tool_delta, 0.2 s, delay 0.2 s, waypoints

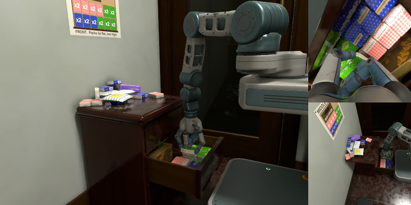R 155 445 926, 1 100 0, -78 1 63, 58, tips 0 -27 158, -23 0 97, 0 50 158, 15 0 129. Base. Camera 793, -1 23 97, 100 4 0

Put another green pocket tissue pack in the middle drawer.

R499495543500500500496t500501500i499500501m500497500r503500498 B500500500
